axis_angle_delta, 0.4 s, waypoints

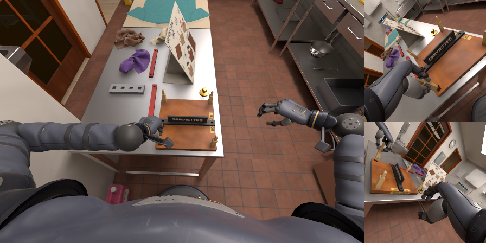R 449 -298 172, 25 33 -91, 55 73 42, 34, tips 15 22 125, 24 71 126, 6 72 125, -10 40 66, -21 39 60. L 362 128 121, 0 0 -100, -99 15 0, 9, tips 16 -34 124, 23 -55 125, 6 -61 125, -10 -43 56, -22 -42 51. Base. Head 5 60. Camera 117 5 675, 50 4 -87, 9 -100 0

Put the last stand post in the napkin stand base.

right position: 0.0 0.0 0.0; thumb: 0.0 0.0 0.0; index: 0.0 0.1 0.0; ring: 0.0 0.0 -0.1; little: 0.0 0.0 0.0
left position: 0.0 0.0 -0.6; rotation: 0.46 0.87 -0.17 0.1; gripper: 0.0; thumb: -0.1 -1.2 -0.4; index: -0.1 0.2 -0.1; middle: 0.0 1.0 -0.4; ring: 0.0 0.0 0.0; little: 0.0 0.0 0.0
base: 0.0 0.0 0.0
head: 0.1 0.0
